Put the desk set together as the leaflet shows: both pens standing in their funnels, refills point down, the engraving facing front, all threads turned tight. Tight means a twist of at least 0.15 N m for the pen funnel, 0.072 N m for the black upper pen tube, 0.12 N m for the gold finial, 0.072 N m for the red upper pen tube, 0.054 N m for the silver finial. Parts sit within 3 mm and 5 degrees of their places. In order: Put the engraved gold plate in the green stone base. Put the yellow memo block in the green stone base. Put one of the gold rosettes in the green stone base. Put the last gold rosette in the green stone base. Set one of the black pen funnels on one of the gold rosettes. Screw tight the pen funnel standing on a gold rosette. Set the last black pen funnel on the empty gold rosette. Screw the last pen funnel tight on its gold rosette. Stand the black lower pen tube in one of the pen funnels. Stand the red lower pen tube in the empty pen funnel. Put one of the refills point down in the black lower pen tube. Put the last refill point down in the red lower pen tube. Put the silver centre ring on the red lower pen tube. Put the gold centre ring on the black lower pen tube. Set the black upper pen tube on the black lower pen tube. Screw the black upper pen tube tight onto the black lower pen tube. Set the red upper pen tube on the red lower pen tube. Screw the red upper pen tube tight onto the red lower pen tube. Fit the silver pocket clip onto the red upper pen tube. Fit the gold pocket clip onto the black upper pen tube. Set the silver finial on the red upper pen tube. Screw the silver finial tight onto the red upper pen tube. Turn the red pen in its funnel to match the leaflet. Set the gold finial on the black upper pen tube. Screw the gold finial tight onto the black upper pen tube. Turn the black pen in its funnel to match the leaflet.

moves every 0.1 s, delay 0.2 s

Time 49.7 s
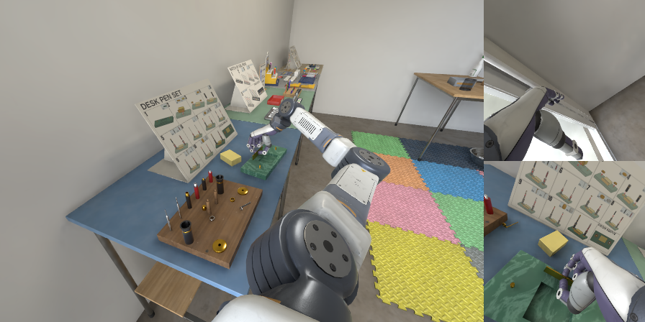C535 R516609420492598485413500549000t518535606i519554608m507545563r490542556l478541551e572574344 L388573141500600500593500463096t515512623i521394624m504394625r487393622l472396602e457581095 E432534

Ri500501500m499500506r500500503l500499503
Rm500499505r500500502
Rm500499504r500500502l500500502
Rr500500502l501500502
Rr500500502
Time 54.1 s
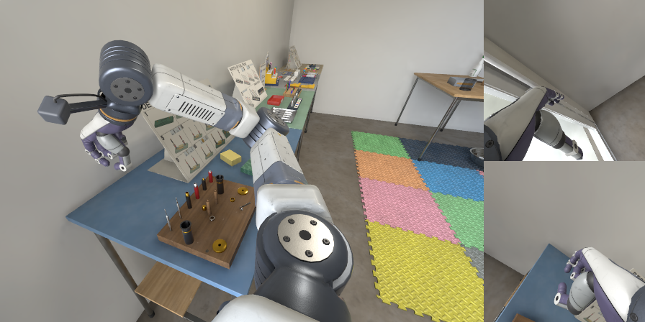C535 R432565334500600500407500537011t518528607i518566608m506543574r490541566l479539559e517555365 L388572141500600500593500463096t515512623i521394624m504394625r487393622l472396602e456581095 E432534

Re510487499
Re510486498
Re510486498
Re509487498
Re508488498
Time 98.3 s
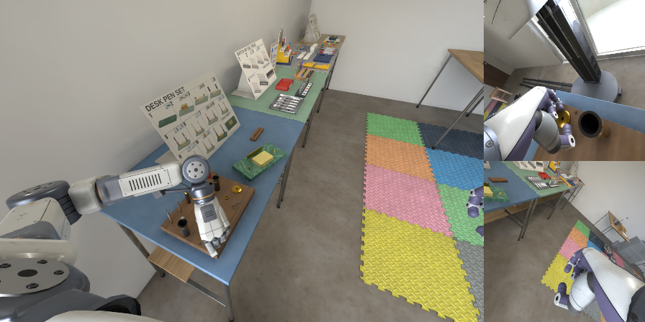C544 R610586296499600500537500593011t518528607i518566608m506543574r490540566l479539559e638540197 L478639312500600500460500592017t517476607i517432608m507457570r490460562l479461556e397592308 E522542

hold
L501498500m500500497r500499497l500500498
L502489502
L503480505500499500500m500500497l500499498
L505482509500495500500
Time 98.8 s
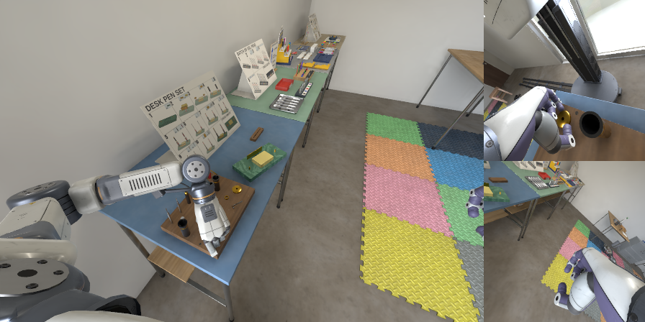C544 R610586296499600500537500593011t518528607i518566608m506543574r490540566l479539559e638540197 L478638312500600500460500592017t517476607i517432608m507456566r490459558l479460553e397592308 E522542

L507489513500490500500m500499498r499499499
L509496516500485500500
L511499519500482500500l500499499
L513500522500481500500
L514499524500481500500
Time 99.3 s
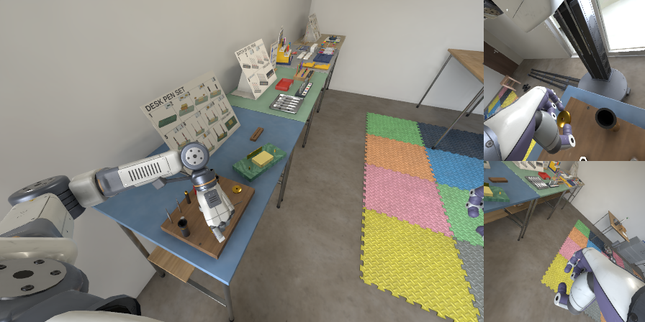C544 R610586296499600500537500593011t518528607i518566608m506543574r490541566l479539559e638540197 L482632319500600500442500581017t517476607i517432608m507456563r490458556l478459551e398590310 E522542

L513499523500481500500
L514499523501481500500e503499504
L514500524501481500500
L514500524500481500500
L514499524500481499500
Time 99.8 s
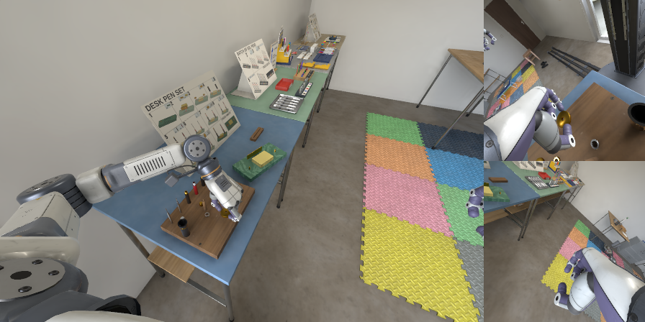C544 R610586296499600500537500593011t518528607i518566608m506543574r490540566l479539559e638540197 L489631331499600500419499559017t517476607i517432608m507455563r490458556l478458551e400591311 E522542

L513499523501481499500
L513500523501481500500
L514500523501482500500
L514500523500482500500
L514499524500481500500
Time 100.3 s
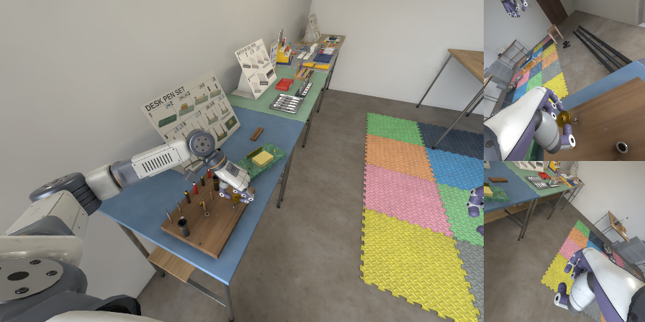C544 R610586296499600500537500593011t518528607i518566608m506543574r490540566l479539559e638540197 L497631345500600500403500524017t517476607i517432608m507455563r490458556l478458551e405592314 E522542

L514499524501481500500
L514500524501481500500
L514500523501481500500
L514500524501481500500
L513499523500481500500
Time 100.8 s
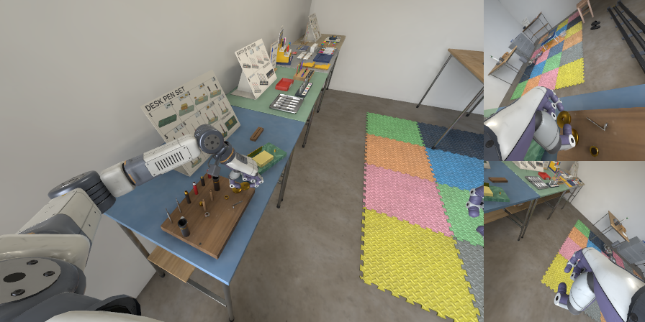C544 R610586296499600500537500593011t518528607i518566608m506543574r490541566l479539559e638540197 L505631358499600500401499488017t517476607i517433608m507455563r490458556l478458551e411594318 E522542

L513499523500481500500
L514499523501481500500
L514500523501481500500
L514500524501481500500
L514499524501482500500
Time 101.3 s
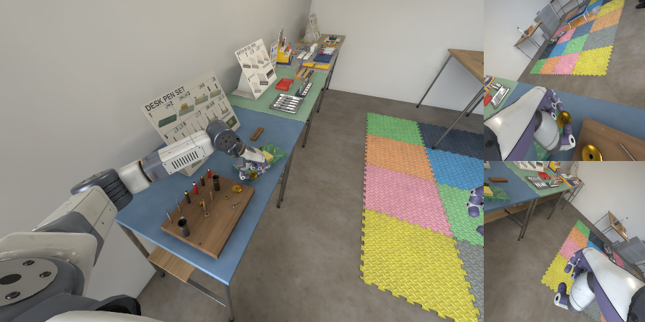C544 R610586296499600500537500593011t518528607i518566608m506543574r490540566l479539559e638540197 L512631371499600499411499454017t517476607i517433608m507455563r490458556l478458551e420596321 E522542

L514499523500481500500
L514500523500481500500t500488494r500499499
L514500523501481500500
L514500523501481500500
L514499523501481500500e527495508
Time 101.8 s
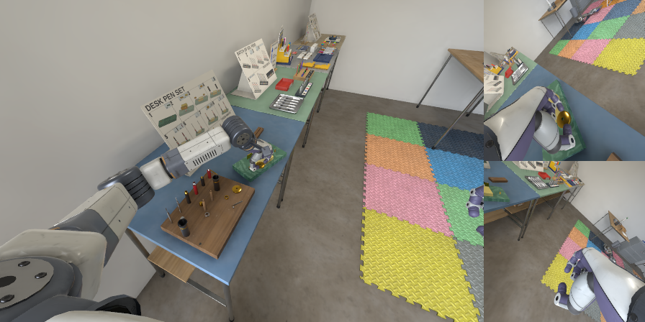C544 R610586296499600500537500593011t518528607i518566608m506543574r490540566l479539559e638540197 L519631384500600499433499426017t517476607i517432608m507455563r490457556l478458551e433597325 E522542

L514499523500481500500
L514499524500481500500
L514500523501482501500
L514500523501482501500
L514500523500481500500
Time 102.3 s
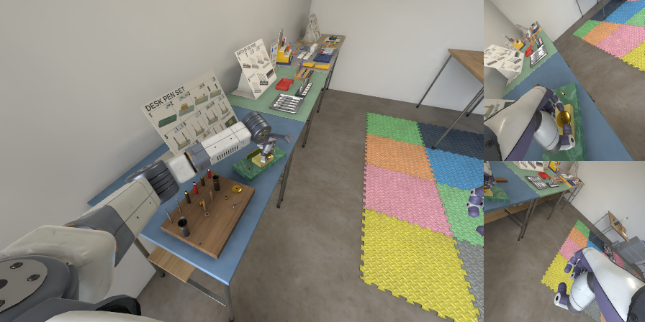C544 R610586296499600500537500593011t518528607i518566608m506543574r490540566l479539559e638540197 L527631397500600499463499407017t517476607i517432608m507455563r490457556l478458550e449594328 E522542

L514499523500481500500
L513499523501482500500
L512499520501484500500
L510500516501487500500
L507500512501491501500
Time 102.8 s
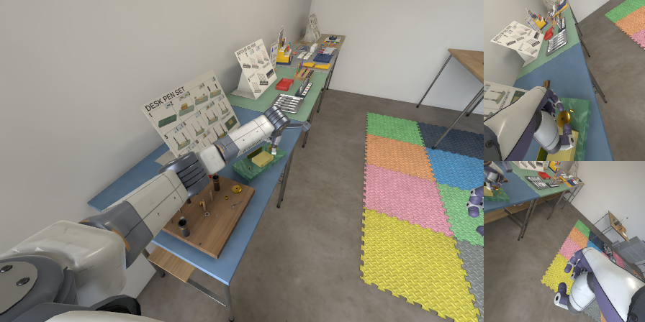C544 R610586296499600500537500593011t518528607i518566608m506543574r490540566l479539559e638540197 L534631409501600499496499400017t517476607i517432608m507455563r490457556l478458550e470587329 E522542

L504500508500493501500
hold
L501499501
hold
hold
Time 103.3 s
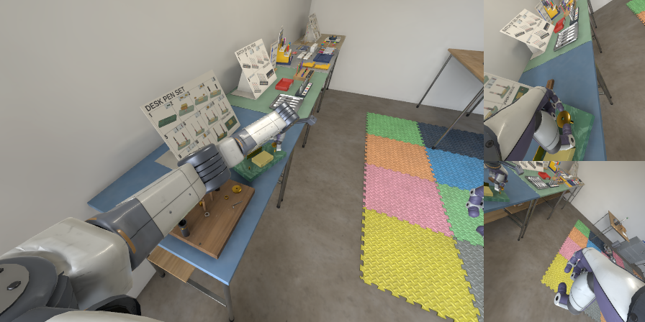C544 R610586296499600500537500593011t518528607i518566608m506543574r490540566l479539559e638540197 L536631413500600499506499400017t517476607i517432608m507455563r490457556l478458550e479582328 E522542

hold
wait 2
L500507499
L501513499501500500500
L501513499
L501508500
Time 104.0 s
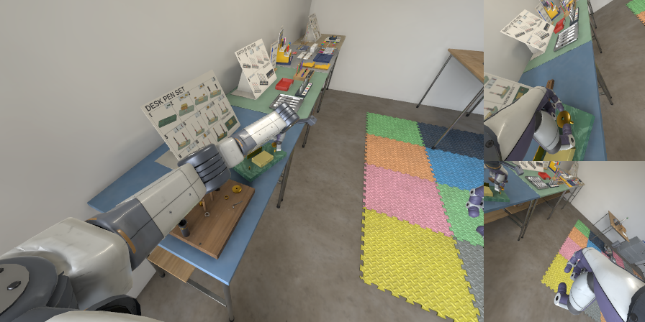C544 R610586296499600500537500593011t518528607i518566608m506543574r490540566l479539559e638540197 L536632413500600500506500400017t517476607i517432608m507455563r490457556l478458550e479583328 E522542

L500504500
hold
hold
hold
L500502500
